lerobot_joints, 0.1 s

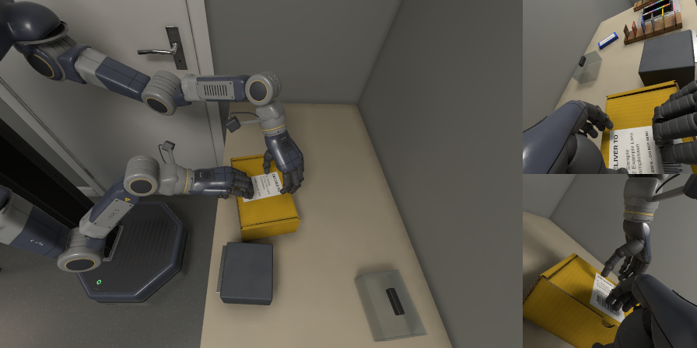R joints -1 23 -18 108 -4 -66 11, 573 -76 73, 45 8 -89, 87 15 46, 56, tips 15 9 124, 21 81 126, 4 79 125, -13 85 121, -28 87 109. L joints -14 82 -13 22 35 -76 -31, 679 -58 102, -9 0 -100, -61 79 5, 62, tips 15 -10 124, 21 -84 125, 4 -90 125, -13 -85 122, -27 -85 109. Torso joints 464. Base. Camera 622 -420 615, 3 60 -80, 100 0 3
{"right_j1.pos": -1.1, "right_j2.pos": 22.9, "right_j3.pos": -17.9, "right_j4.pos": 107.8, "right_j5.pos": -4.3, "right_j6.pos": -65.9, "right_j7.pos": 11.3, "right_grip.pos": 58, "right_thumb_x.pos": 14.6, "right_thumb_y.pos": 9.2, "right_thumb_z.pos": 124.2, "right_index_x.pos": 21.1, "right_index_y.pos": 81.3, "right_index_z.pos": 125.7, "right_middle_x.pos": 4.0, "right_middle_y.pos": 78.6, "right_middle_z.pos": 125.3, "right_ring_x.pos": -12.7, "right_ring_y.pos": 84.5, "right_ring_z.pos": 121.3, "right_little_x.pos": -27.9, "right_little_y.pos": 86.8, "right_little_z.pos": 109.5, "left_j1.pos": -14.4, "left_j2.pos": 82.3, "left_j3.pos": -13.1, "left_j4.pos": 22.1, "left_j5.pos": 34.6, "left_j6.pos": -76.4, "left_j7.pos": -31.4, "left_grip.pos": 64, "left_thumb_x.pos": 15.2, "left_thumb_y.pos": -10.1, "left_thumb_z.pos": 124.3, "left_index_x.pos": 20.6, "left_index_y.pos": -83.8, "left_index_z.pos": 125.1, "left_middle_x.pos": 4.0, "left_middle_y.pos": -90.0, "left_middle_z.pos": 125.0, "left_ring_x.pos": -12.6, "left_ring_y.pos": -84.5, "left_ring_z.pos": 122.0, "left_little_x.pos": -26.6, "left_little_y.pos": -84.7, "left_little_z.pos": 109.3, "t1.pos": 464.0, "forward.pos": 0.0, "left.pos": 0.0, "turn_left.pos": 0.0}

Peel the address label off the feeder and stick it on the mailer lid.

{"right_j1.pos": 2.1, "right_j2.pos": 25.3, "right_j3.pos": -16.1, "right_j4.pos": 112.5, "right_j5.pos": 2.2, "right_j6.pos": -72.5, "right_j7.pos": 6.0, "right_grip.pos": 58, "right_thumb_x.pos": 14.7, "right_thumb_y.pos": 8.9, "right_thumb_z.pos": 124.2, "right_index_x.pos": 21.1, "right_index_y.pos": 83.4, "right_index_z.pos": 125.7, "right_middle_x.pos": 4.0, "right_middle_y.pos": 78.5, "right_middle_z.pos": 125.1, "right_ring_x.pos": -12.7, "right_ring_y.pos": 84.7, "right_ring_z.pos": 121.3, "right_little_x.pos": -27.8, "right_little_y.pos": 86.8, "right_little_z.pos": 109.5, "left_j1.pos": -12.2, "left_j2.pos": 79.6, "left_j3.pos": -13.3, "left_j4.pos": 33.5, "left_j5.pos": 33.6, "left_j6.pos": -82.5, "left_j7.pos": -26.6, "left_grip.pos": 63, "left_thumb_x.pos": 15.3, "left_thumb_y.pos": -9.4, "left_thumb_z.pos": 124.3, "left_index_x.pos": 20.6, "left_index_y.pos": -84.3, "left_index_z.pos": 125.0, "left_middle_x.pos": 4.0, "left_middle_y.pos": -85.1, "left_middle_z.pos": 125.1, "left_ring_x.pos": -12.6, "left_ring_y.pos": -85.0, "left_ring_z.pos": 122.0, "left_little_x.pos": -27.9, "left_little_y.pos": -87.2, "left_little_z.pos": 109.4, "t1.pos": 464.3, "forward.pos": 0.0, "left.pos": 0.0, "turn_left.pos": 0.0}
